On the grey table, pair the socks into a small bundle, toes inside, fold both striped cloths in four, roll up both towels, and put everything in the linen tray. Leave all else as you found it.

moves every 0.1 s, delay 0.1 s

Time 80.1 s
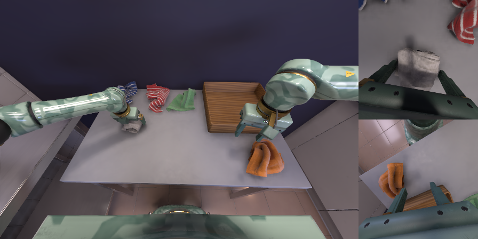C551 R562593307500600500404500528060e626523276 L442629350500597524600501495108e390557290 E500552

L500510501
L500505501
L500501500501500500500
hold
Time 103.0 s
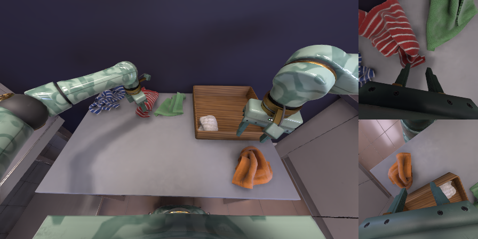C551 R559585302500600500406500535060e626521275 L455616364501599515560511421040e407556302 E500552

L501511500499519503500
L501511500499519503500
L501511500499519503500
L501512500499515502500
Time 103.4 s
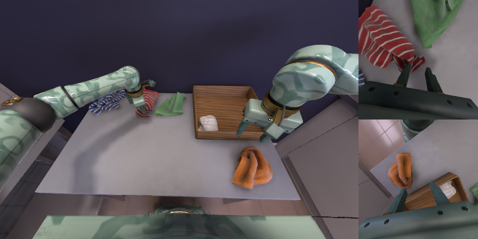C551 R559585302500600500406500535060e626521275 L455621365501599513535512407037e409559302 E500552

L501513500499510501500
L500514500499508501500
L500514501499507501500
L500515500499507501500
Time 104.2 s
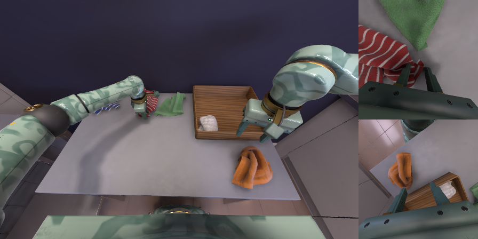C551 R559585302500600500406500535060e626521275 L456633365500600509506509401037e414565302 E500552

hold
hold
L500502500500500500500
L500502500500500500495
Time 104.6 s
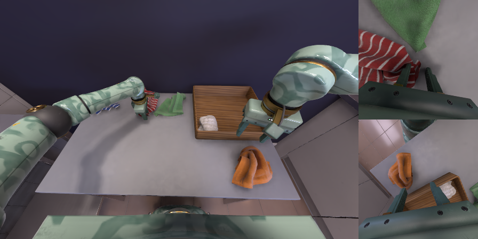C551 R559585302500600500406500535060e626521276 L456633365500600509502509400037e415566302 E500552

hold
hold
L500502500500500500493
hold
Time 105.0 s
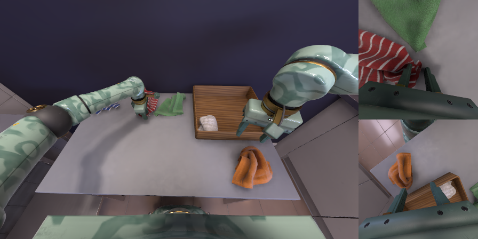C551 R559585302500600500406500535060e626521276 L456634366500600508502508400025e415566302 E500552

L500502500
L500502500501500500494
hold
L500502500500500500497
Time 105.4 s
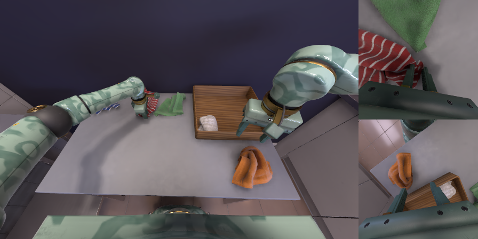C551 R559585302500600500406500535060e626521276 L456634366500600509502509400020e415566302 E500552

hold
hold
L499503500500499500494
hold
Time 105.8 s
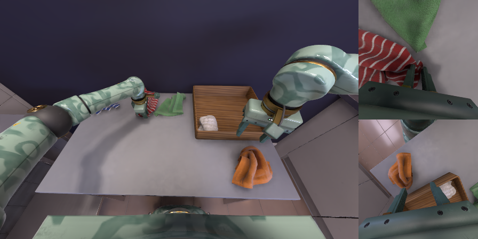C551 R559585302500600500406500535060e626521276 L456633366500600509502509400012e415566302 E500552

L500503500
L500503500499500500496
hold
L499503499500500500500
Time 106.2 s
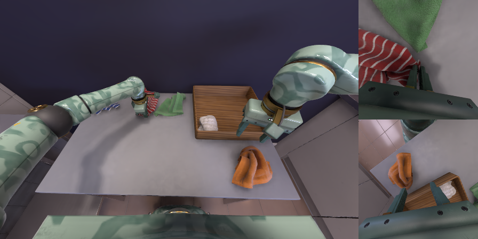C551 R559585302500600500406500535060e626521276 L456634366500600509502509400008e415566303 E500552

hold
hold
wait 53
L499496498
L499487495
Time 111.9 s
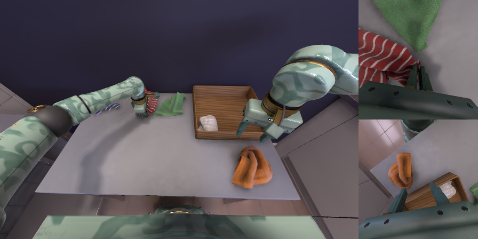C551 R559585302500600500406500535060e626521276 L456634366500600509502509400008e415566302 E500552

L499479494500500500495
L499475493e489485501
L500473493
L499472493
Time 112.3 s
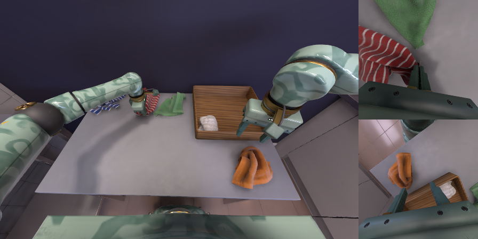C551 R559585302500600500406500535060e626521275 L455626364500600509502509400002e411562302 E500552

L499471492
L500469491
L500467489500500497500
L500465488501500495500
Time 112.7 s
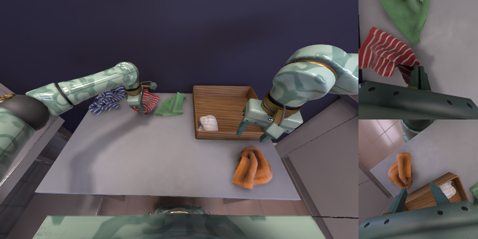C551 R559585302500600500406500535060e626521275 L455614360500600509502509400002e406555301 E500552

L499461486502500494500
L500458484502500493500
L500455482502500493500
L500453481502500493500
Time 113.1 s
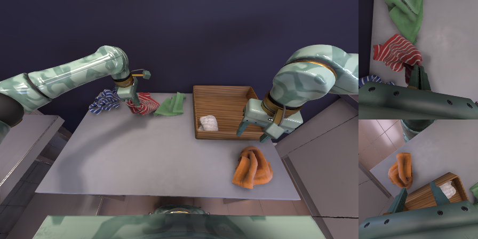C551 R559585302500600500406500535060e626521275 L455598354508599512503512401002e398548298 E500552

L500452480501500494500
L501451479501501494500
L501450479502501493500
L500449479502500493500
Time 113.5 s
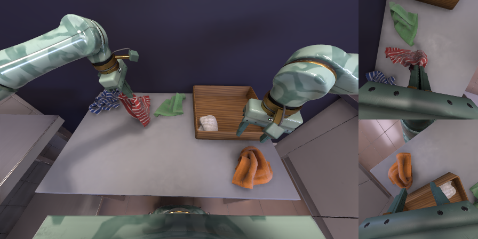C551 R559585302500600500406500535060e626521275 L455578346517597515503515401002e390539293 E500552

L500450479502500493500
L500451479502500493500
L500453479502500493500
L500455480502501494500
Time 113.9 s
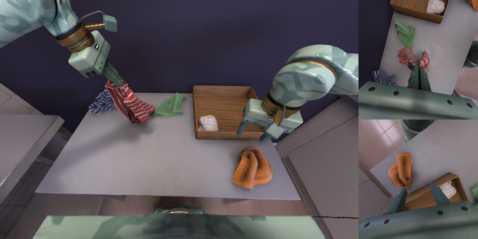C551 R559585302500600500406500535060e626521275 L455557337527594519505518402002e385530287 E500552

L500459482502501494500
L501463484502500493500
L501467486502500493500
L500473489502500494500
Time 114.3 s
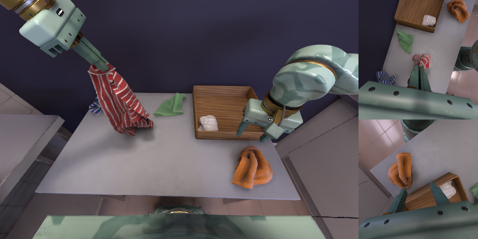C551 R559585302500600500406500535060e626521275 L455540329536591521506521402002e382524282 E500552

L500484493501500496500
L500494498
L500499500
hold
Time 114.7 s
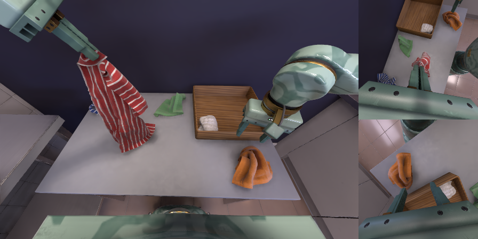C551 R559585302500600500406500535060e626521275 L455533326541588523507522403002e380522280 E500552

hold
hold
hold
hold
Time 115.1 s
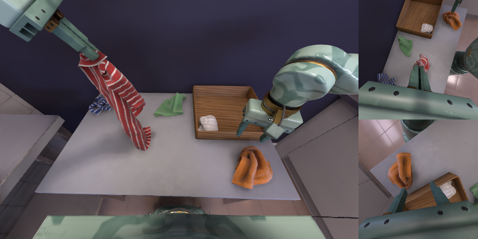C551 R559585302500600500406500535060e626521275 L455533326541588523507521403002e380522280 E500552

hold
hold
hold
hold
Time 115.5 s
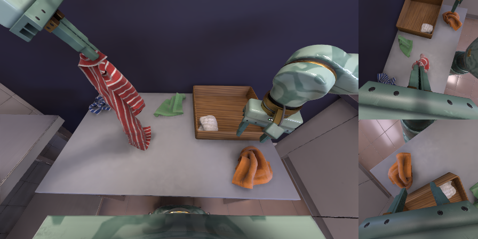C551 R559585302500600500406500535060e626521275 L455533326541588523507521403002e380522280 E500552

hold
hold
hold
hold
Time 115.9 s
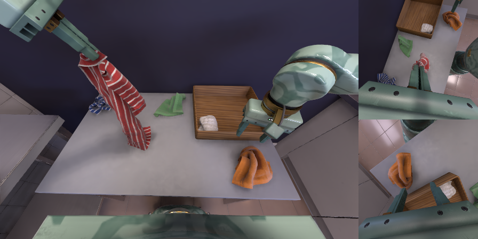C551 R559585302500600500406500535060e626521275 L455533326541588523507521403002e380522280 E500552

R494499501498505503500
R488499503495510507500
R483499505494512509500
R481499506494512509497
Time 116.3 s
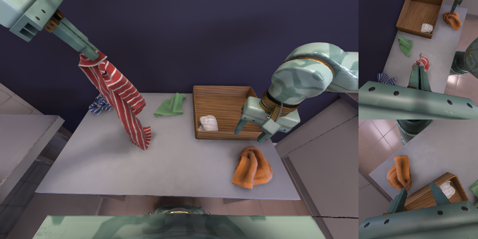C551 R557585303495600497409497542060e626522276 L455533326541588523507522403002e380522280 E500552

R479499506494512509497
R477499506494512509500
R476499507494511509500
R474499508494511509500
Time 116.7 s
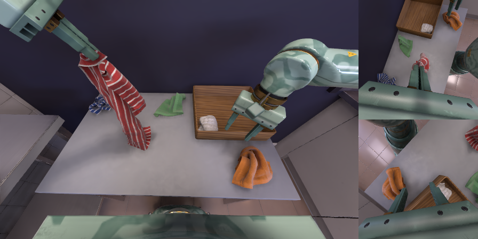C551 R548585306481598490419490558057e624525280 L455533326541588523507521403002e380522280 E500552

R473499508494512509500
R472499508495512509500
R471499508495512509500
R470498508494512509497
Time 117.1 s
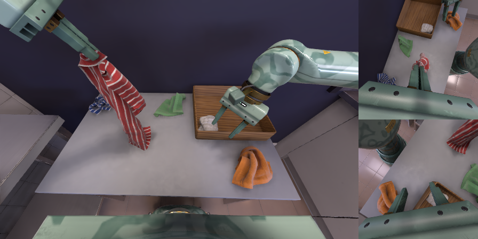C551 R537584309466593486432486572057e620529285 L455533326541588523507521403002e380522280 E500552

R470498508494512509500e488508512
R470499509495512509500e489508511
R470499509495511509500
R470498508494511509500
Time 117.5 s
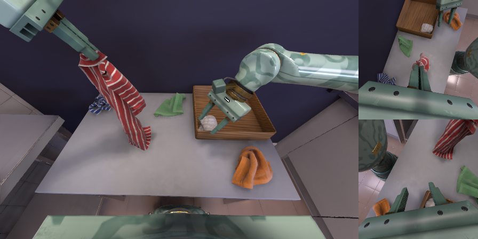C551 R524584313452587485447485583054e615532290 L455533326541588523507521403002e380522280 E500552

R471498509494512509500
R472499508494512509500
R473499508495512509500
R473498507495512509497
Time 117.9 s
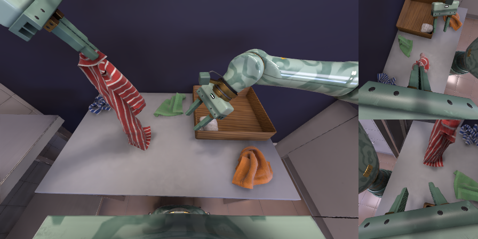C551 R511583317439578487464488592054e611538295 L455532326541588523507521403002e380522280 E500552

R475498507495512509500
R476499507494512509500
R479499506494512509500
R480499505495512509500
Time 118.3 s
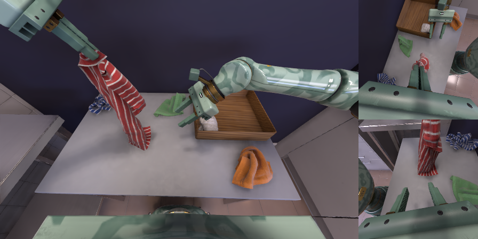C551 R500583321428569492482492598051e607543297 L455532326541588523507521403002e380522280 E500552

R483498504495512509500
R486499503495511508500
R492499502497507505500
R497499501499502502500
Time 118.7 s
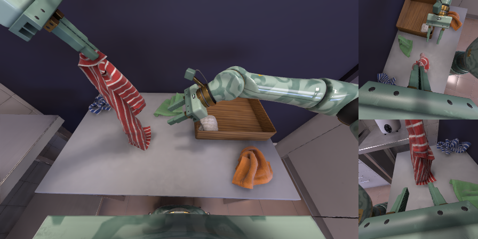C551 R493582323419559500499499600051e605548298 L455532326541588523507521403002e380522280 E500552

hold
R500500499
R500500499500501500497 L500499500501499500500
R500500499500503500500 L500498500501494500500
